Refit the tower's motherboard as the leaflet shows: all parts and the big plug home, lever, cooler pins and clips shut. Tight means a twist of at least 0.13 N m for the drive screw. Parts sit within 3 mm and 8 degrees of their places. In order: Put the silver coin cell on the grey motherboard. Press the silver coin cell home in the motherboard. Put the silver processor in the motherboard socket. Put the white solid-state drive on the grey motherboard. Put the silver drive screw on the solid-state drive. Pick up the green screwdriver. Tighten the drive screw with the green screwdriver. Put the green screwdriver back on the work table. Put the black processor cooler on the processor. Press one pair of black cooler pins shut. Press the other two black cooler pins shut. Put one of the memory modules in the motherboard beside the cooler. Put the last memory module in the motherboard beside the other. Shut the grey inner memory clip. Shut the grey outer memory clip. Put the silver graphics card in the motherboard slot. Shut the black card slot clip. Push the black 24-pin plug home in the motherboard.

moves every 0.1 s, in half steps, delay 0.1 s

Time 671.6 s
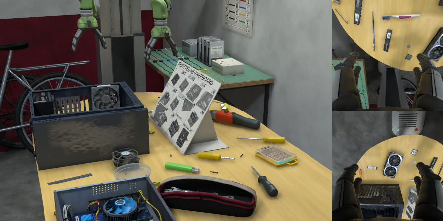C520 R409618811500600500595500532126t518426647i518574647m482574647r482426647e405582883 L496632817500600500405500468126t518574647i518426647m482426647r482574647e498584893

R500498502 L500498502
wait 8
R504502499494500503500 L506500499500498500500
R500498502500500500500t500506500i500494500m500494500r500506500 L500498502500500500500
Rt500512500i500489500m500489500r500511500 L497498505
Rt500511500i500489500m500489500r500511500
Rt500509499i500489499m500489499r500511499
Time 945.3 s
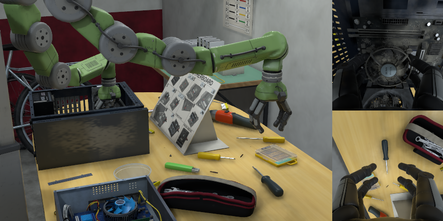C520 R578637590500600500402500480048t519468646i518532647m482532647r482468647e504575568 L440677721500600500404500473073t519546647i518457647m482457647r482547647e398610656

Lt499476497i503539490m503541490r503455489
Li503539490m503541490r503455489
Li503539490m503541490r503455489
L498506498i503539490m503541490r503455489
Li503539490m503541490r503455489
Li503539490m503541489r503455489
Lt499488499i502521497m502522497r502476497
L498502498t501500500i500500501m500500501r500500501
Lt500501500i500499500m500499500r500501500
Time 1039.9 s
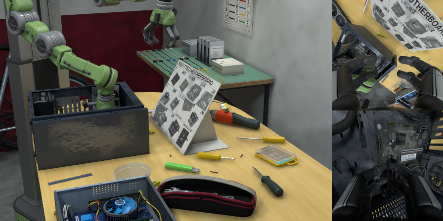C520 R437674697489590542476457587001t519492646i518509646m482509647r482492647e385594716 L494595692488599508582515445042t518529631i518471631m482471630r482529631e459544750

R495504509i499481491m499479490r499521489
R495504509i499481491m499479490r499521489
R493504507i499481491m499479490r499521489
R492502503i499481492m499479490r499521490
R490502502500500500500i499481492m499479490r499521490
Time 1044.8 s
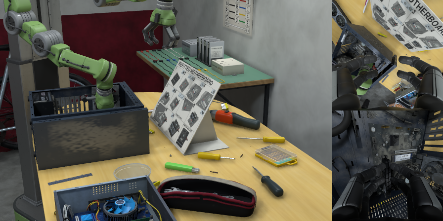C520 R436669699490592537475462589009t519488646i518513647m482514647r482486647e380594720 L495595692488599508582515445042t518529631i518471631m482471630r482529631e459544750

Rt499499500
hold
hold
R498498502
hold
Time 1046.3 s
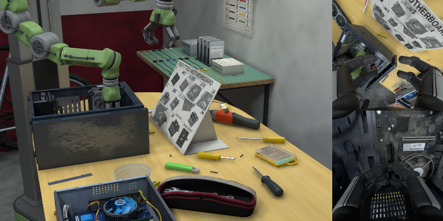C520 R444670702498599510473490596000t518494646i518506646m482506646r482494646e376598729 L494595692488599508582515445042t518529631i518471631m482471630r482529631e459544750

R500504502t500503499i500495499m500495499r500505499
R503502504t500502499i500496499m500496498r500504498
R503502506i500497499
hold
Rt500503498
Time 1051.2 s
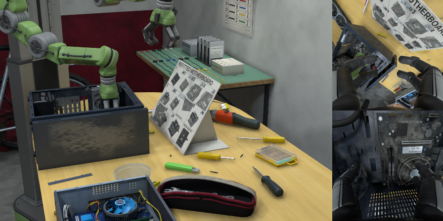C520 R442667701498599510472490596126t518428647i518572647m482571647r482428647e374598729 L494594692488599508582515445042t518529631i518471631m482471630r482529631e459544750

R499490504499436492500t501497500i500501500
R499492506499424492500t500499500m500501500
R499496506497422494500
R501498504497422494500
R501500504497424494500
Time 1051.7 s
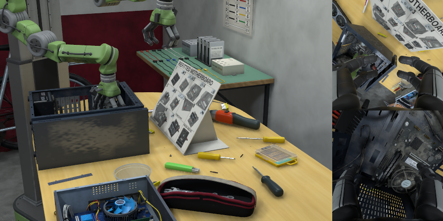C520 R442666701498600507421494561126t518426647i518574647m482574646r482426646e374596731 L494594692488599508582515445042t518529631i518471631m482471630r482529631e459544750

R501500504497424494500
R499500504495422495500
R499500504495422495500
R499500504497424496500
R499500504497424496500
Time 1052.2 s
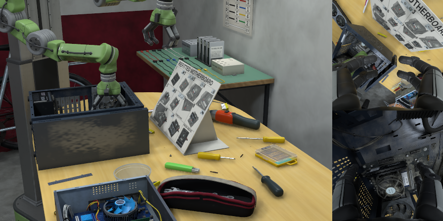C520 R442666702500600503400500492126t518426647i518574647m482574646r482426646e372595732 L495594692488599508582515445042t518529631i518471631m482471630r482529631e459544750

R501500504495426497500
R501506506496436499500
R505512505498450500500e510490498 Le502502498
R509518505498472500500
R511522506
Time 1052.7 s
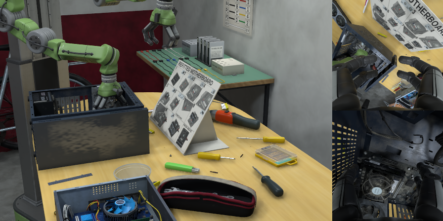C520 R443668702500600500420500440126t518426647i518574647m482574646r482426646e372594732 L494594692488599508582515444042t518529631i518471631m482471630r482529631e459545750

hold
hold
hold
hold
hold
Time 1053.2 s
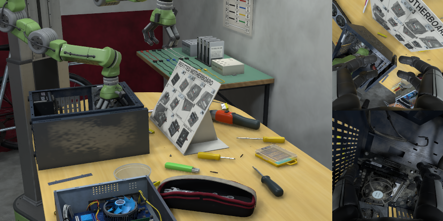C520 R445670703500600500422500437126t518426647i518574647m482574646r482426646e374594732 L495595692488599508582515444042t518529631i518471631m482471630r482529631e459545750

hold
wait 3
R502512502
R507522503502500500500
R507522503
R502518502
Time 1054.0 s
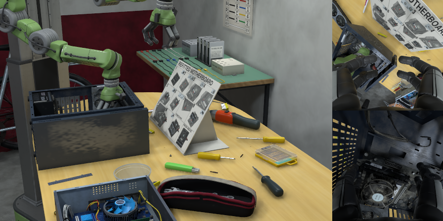C520 R445673703500600500422500437126t518426647i518574647m482574646r482426646e375595732 L494594692488599508582515444042t518529631i518471631m482471630r482529631e459545750

R500514502
R498510502
R496508501
R492510501
R490510500t501500500
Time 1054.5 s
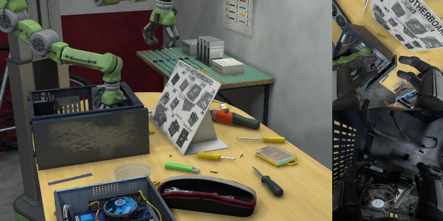C520 R446676703501600501422501437126t518426647i518574647m482574646r482426646e376596731 L494594692488599508582515444042t518529631i518471631m482471630r482529631e459545750

R488508500
R486508500t501503501
R484508499
R484506499t500507502
R484506499t499509503
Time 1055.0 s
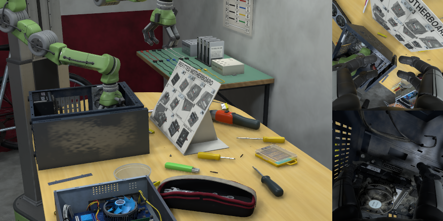C520 R444677702502600501422502437126t520420644i518574647m482574646r482426646e374596732 L495595692488599508582515445042t518529631i518471631m482471630r482529631e459545750

Rt499510504
Rt499511504
Rt499512505
R492506501t498513505
R496500503t498514506
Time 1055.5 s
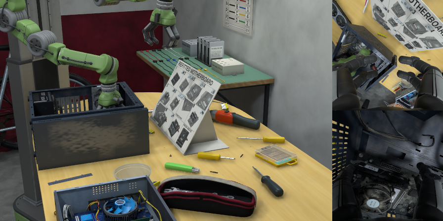C520 R443677702502600501422502437126t519421644i518574647m482574646r482426646e373596732 L495595692488599508582515445042t518529631i518471631m482471630r482529631e459545750

R499492504t499514505
R503488506t499513505
R505486505t499511504
R506488501498508502500
R506494497500514500500t499504501
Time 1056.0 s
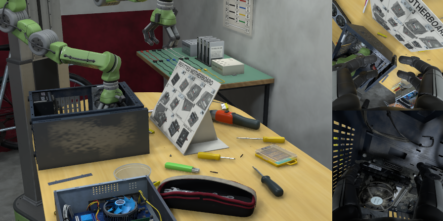C520 R445674703501600501422501438126t518432649i518574647m482574646r482426646e374595732 L495595692488599508582515444042t518529631i518471631m482471630r482529631e459545750

R504502497500510500500t500502500
R500512500t501500500
R500514500t501498499
R498514500t501497499
R494514501t500498499
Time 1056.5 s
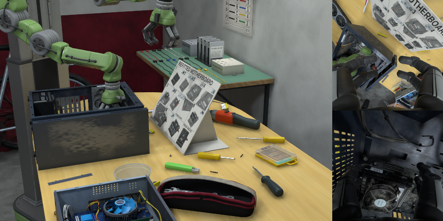C520 R446675702501600501418501443126t518432649i518574647m482574646r482426646e376596731 L494594692488599508582515444042t518529631i518471631m482471630r482529631e459545750

R490512502t500499500
R488510502t501500500
R486508500t500501501
R484508499
R484508499t499504502
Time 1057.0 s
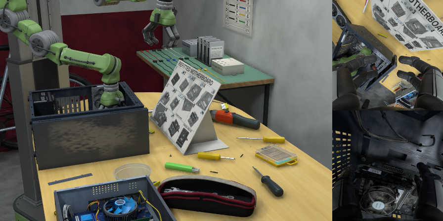C520 R446677702502600501418502443126t519424646i518574647m482574646r482426646e375596731 L494594692488599508582515444042t518529631i518471631m482471630r482529631e459545750

R484508501499500504500t499507502
R484506501t499509503
Rt499510504
Rt498511504
Rt498512504
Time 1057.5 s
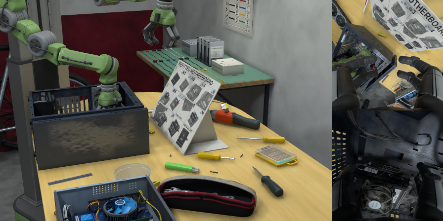C520 R443677701502600501417502444126t519421644i518574647m482574646r482426646e373597732 L495595692488599508582515445042t518529631i518471631m482471630r482529631e459545750

Rt498512505
R495502505t499513505
R499494506t499513505
R501488506t499512504
R503484506t499511503
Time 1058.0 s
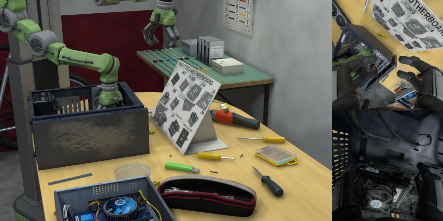C520 R444676701502600501417502444126t518426647i518574647m482574646r482426646e374596732 L495595692488599508582515445042t518529631i518471631m482471630r482529631e459545750

R503480504
R498476502t499506502
R492472501500496500500t500503501
R490472504500492500500t500499500
R494482503t501493498
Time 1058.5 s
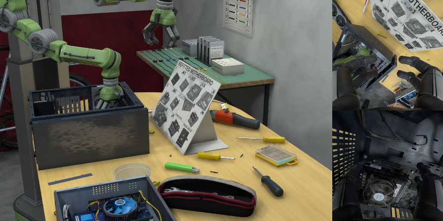C520 R445670702501600500418501443123t517435650i518574647m482574646r482426646e374595732 L494594692488599508582515444042t518529631i518471631m482471630r482529631e459545750

Rt501492497
R500498500
R500498500500498500500t500497499
hold
hold
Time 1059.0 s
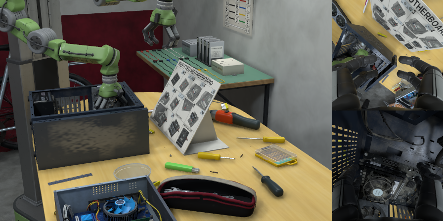C520 R444668702500600500420500440126t519427647i518574647m482574646r482426646e373594732 L495595692488599508582515445042t518529631i518471631m482471630r482529631e459545750

hold
R505520507500496500500
R512538510498492500500
R510534508
R503522504
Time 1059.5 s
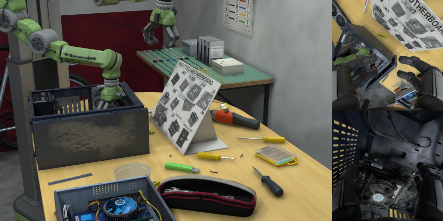C520 R445672703500600500422500438126t518426647i518574647m482574646r482426646e375595732 L494594692488599508582515445042t518529631i518471631m482471630r482529631e459545750

R498514502
R498510502
R494510501
R492510499500500502500t501499499
R490510500
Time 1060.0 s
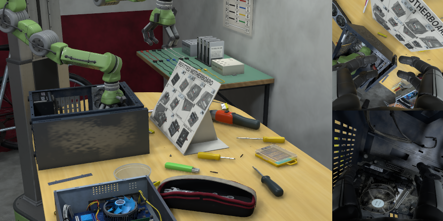C520 R446676703501600500422501437126t518425646i518574647m482574646r482426646e375596732 L494594692488599508582515444042t518529631i518471631m482471630r482529631e459545750

R490508500
R488508500t500503502
R484506501t500505503
R482506499t499507503
R482506499t499509504
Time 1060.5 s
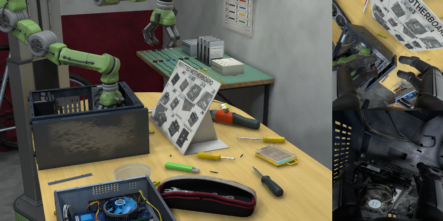C520 R444677702502600500422502437126t520420644i518574647m482574646r482426646e374597732 L495595692488599508582515445042t518529631i518471631m482471630r482529631e459545750

Rt498511504
R490508502t498512505
Rt498514505
Rt498515506
Rt499516506
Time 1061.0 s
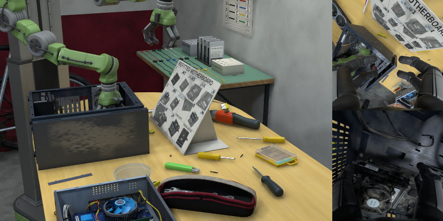C520 R443677702502600501422502437126t519421644i518574647m482574646r482426646e372597732 L495595692488599508582515445042t518529631i518471631m482471630r482529631e459545750

R490506502t499516506
R494500503t499517506
R499494504t499517506
R503488504t499516505
R505486503
R504488499498508502500
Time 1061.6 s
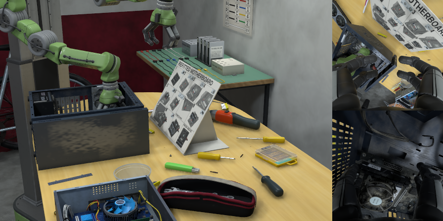C520 R445675703501600500422501437126t519429648i518574647m482574646r482426646e374596732 L495595692488599508582515445042t518529631i518471631m482471630r482529631e459545750

R504494497500514502500t498506501
R504502497500510500500t499504500
R502512498t500502500
R498516500t501499500
R496512501t501498500
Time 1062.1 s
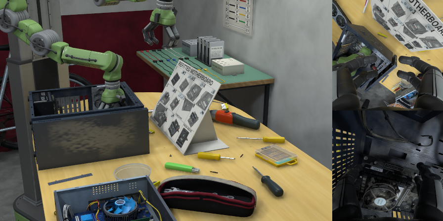C520 R446675702500600500418500443124t517434649i518574647m482574646r482426646e376596731 L494594692488599508582515444042t518529631i518471631m482471630r482529631e459545750

R494512501t501498500
R490512500t501499500
R488510500t501500500
R486510500
R484510499
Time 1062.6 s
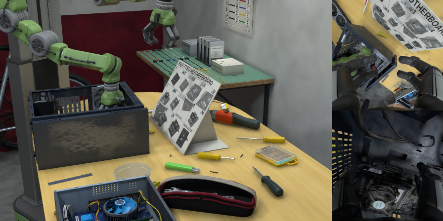C520 R446676702502600500418502443126t519426646i518574647m482574646r482426646e375597731 L494594692488599508582515444042t518529631i518471631m482471630r482529631e459545750

R484508499
R484508499
R482508499t499508503
hold
Rt499510504
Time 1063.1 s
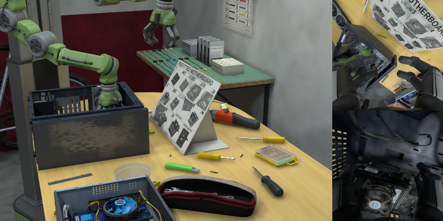C520 R443677701502600500418502443126t519421644i518574647m482574646r482426646e373597732 L495595692488599508582515445042t518529631i518471631m482471630r482529631e459545750

Rt499511504
Rt499512505
Rt498513505
R490508504t498514505
R495500505
R499494506t499514505
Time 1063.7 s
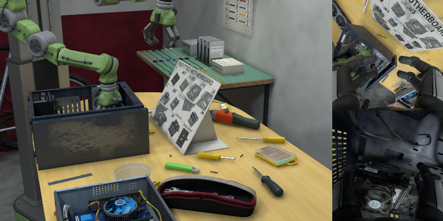C520 R443676701502600500418502443126t518423645i518574647m482574646r482426646e373597732 L495595692488599508582515445042t518529631i518471631m482471630r482529631e459545750

R503488506t499513505
R505484503t499512504
R500480502t499509503
R496476503
R492472503500496500500t500504501
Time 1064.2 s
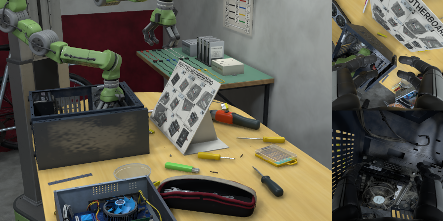C520 R445672702500600500418500443126t518432649i518574647m482574646r482426646e374596732 L495595692488599508582515444042t518529631i518471631m482471630r482529631e459545750

R490472504500492500500t500500499
R494480501t501492497
Rt501491497
hold
hold
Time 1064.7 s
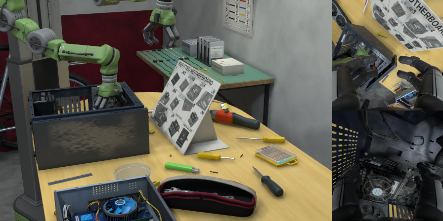C520 R444668702501600500420500440126t518429648i518574647m482574646r482426646e373594732 L494594692488599508582515444042t518529631i518471631m482471630r482529631e459545750

hold
hold
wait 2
R507520503500504502500
R513540502500508502500
R511536502498506500500
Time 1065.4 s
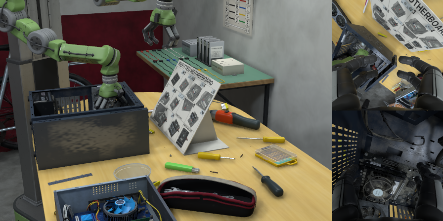C520 R444670702500600500419500441126t519427647i518574647m482574646r482426646e374595732 L494594692488599508582515445042t518529631i518471631m482471630r482529631e459545750

R504522501
R500514502
R498510500
R494510501t500499500
R492510501t500499500
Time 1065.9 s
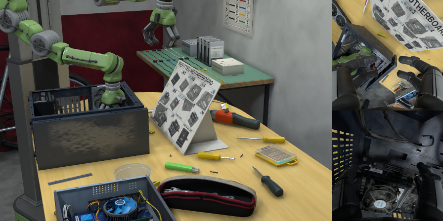C520 R446676702500600500418500443126t518427647i518574647m482574646r482426646e376596731 L495594692488599508582515444042t518529631i518471631m482471630r482529631e459545750

R490510500
R488510500
R486508500t500503501
R484508501t500505502
R482508499t499507502
